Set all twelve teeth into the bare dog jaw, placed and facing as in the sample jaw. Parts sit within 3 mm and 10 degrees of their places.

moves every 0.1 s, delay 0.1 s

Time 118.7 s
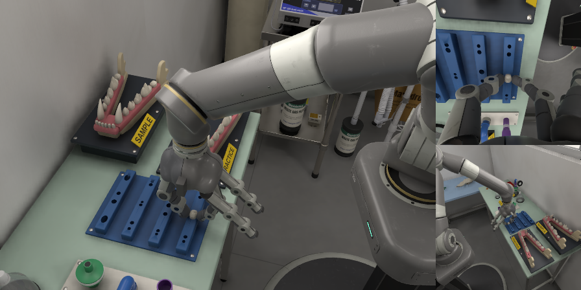C544 R495675382504600499597496475013t500479676i530624657m500515678r470624657e562550342

Rt500507498i500496503m500494497r500497503
Ri500493506r500494505
Rt500507498i500493506m500494498r500493506
R501497500i500493505m500493497r500492506
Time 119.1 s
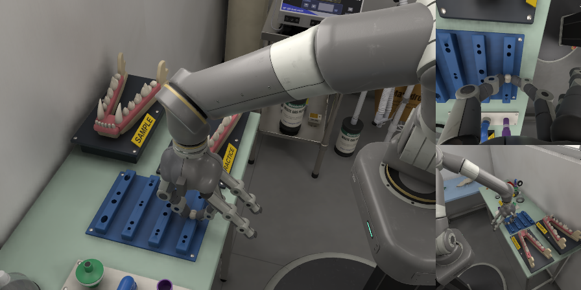C544 R495675382504600499597496475010t500481676i530619662m500515678r470619661e562550342

R501491500t500507498i500492506m500491497r500492506
R500478500t500508497i500492505m500490496r500492506
R500465501i500492505m500488495r500492505
R501459503500500502500t500509497i500492505m500487495r500492505
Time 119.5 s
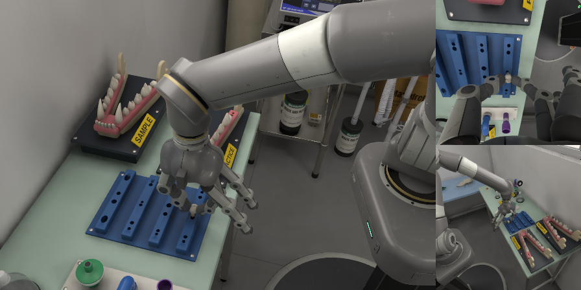C544 R495666382503600499597496475009t500482676i530609668m500515678r470610668e568546344

R503459508500501505500i500492505m500486494r500492505
R507470519501502509500i500492504r500492505
R512483532501502513500i500492504r500493504
R516493546502503514500i500493503r500496502e532481528
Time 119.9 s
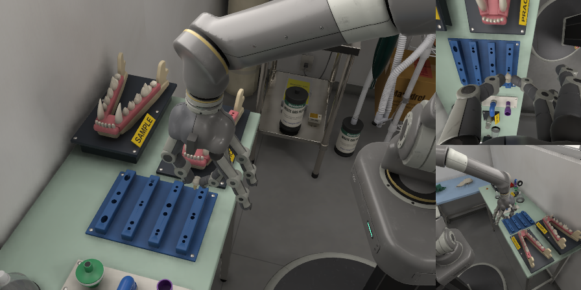C544 R497652391490599500596510473009t500482676i530599674m500515678r470600674e583537353

R519499556504504513500e525486525
R520501560506505509500r500498501e514492519
R519501560506505505500e504495516
R517500555504504500500e496496519
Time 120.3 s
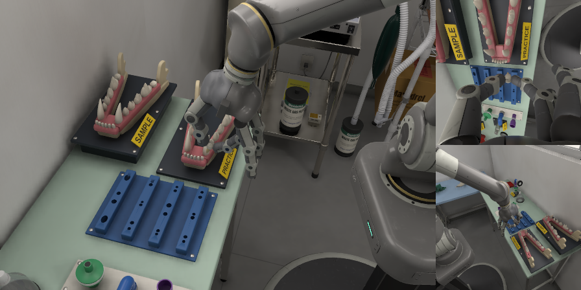C544 R505652416476597506591525468009t500482676i530595675m500515678r470598675e590532364

R515500550503504497500e494496527
R512500543502504495500e493496528
R508500531501503495500e493497524
R505500521500502496500
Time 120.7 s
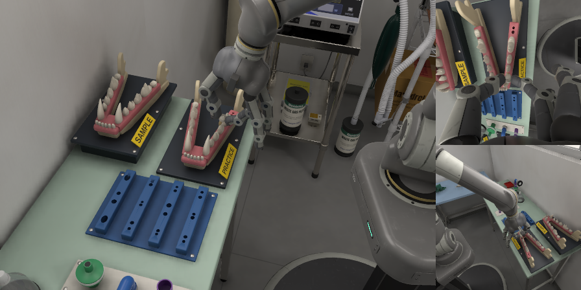C544 R510653435481598509591521464009t500482676i530595675m500515678r470597676e587530376

R505500517499502496500
R505500518499501496500
R504501518500501496500e478505496
R504501517500502496500e473507491
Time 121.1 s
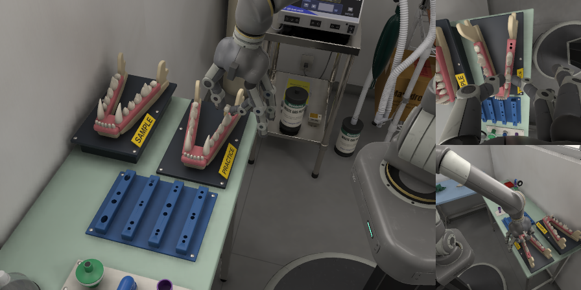C544 R513653443487599508591515462009t500482676i530595675m500515678r470597676e581531379

R504502516499501496500e471509493
R505506519497501495500e464512497
R505510521496502494500e457516500
R504511521495502493500e456518504
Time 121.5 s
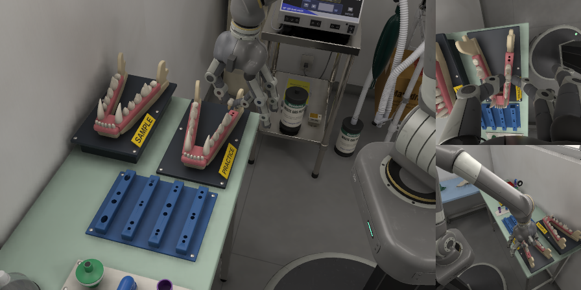C544 R515655451495600505591506460009t500482676i530595675m500515678r470597676e566536377

R504513516496501494500e462518507
R503517511496500495500e470516509
R502515505497500497500e479512508
R501509502e491505503
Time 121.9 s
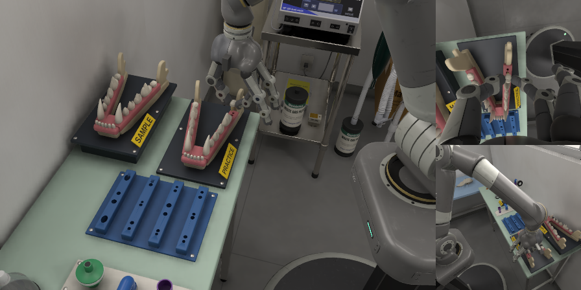C544 R516662456504600498591496459009t500482676i530595675m500515678r470597676e552543380

R500503500e498501501
hold
R500500500
hold
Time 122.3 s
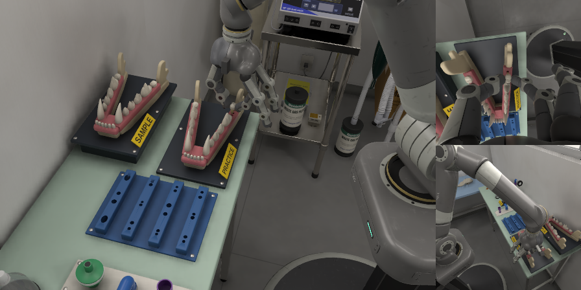C544 R516663456504600498591496459009t500482676i530595675m500515678r470597676e551543381

hold
R499500500500501499500
R498501500500501498500
R498502499500501498500
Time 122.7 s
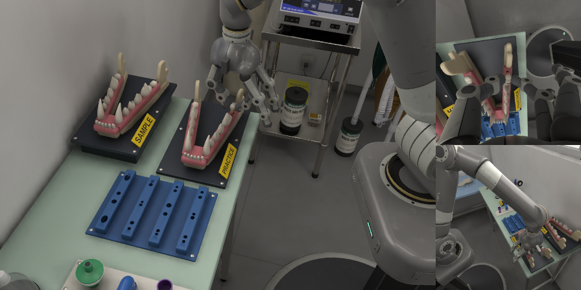C544 R516663456505600498591495458009t500482676i530595675m500515678r470597676e550544380

R500504499
R501505500
R500506500
R500506500
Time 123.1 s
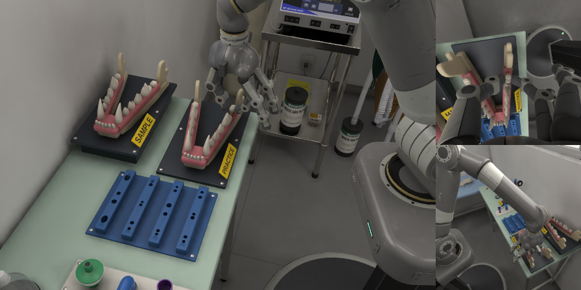C544 R516665456506600498590494457009t500482676i530595675m500515678r470597676e548545380

R500505500
R500505500
R500505500
R500504500
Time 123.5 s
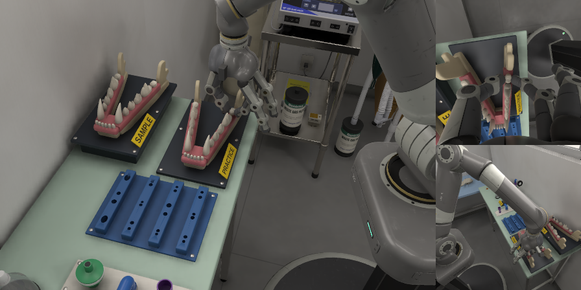C544 R516668456506600498590494457009t500482676i530595675m500515678r470597676e547546381

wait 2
Rt500507498m500490497r500499500
R500501500t500502499m500497499
Rt500499500m500501500r500501500
Rt500498500m500502500r500501500
